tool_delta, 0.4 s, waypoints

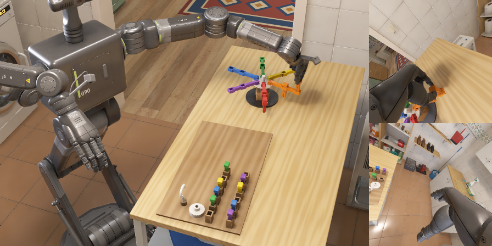R -289 974 1073, 0 100 0, 68 0 -73, 96, tips 15 -12 123, 21 106 124, 4 106 125, -13 107 122, -28 104 102. L 417 1199 1729, -1 100 2, -56 1 -83, 5, tips 15 -32 124, 16 -59 126, 7 -45 63, -10 -43 56, -22 -42 51. Base. Camera 1352, -2 63 78, 100 3 0

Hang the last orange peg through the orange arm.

R500500500500500500500 L500499534500500500495t501487496i502513496m500500500r500500500l501500500 B500500500
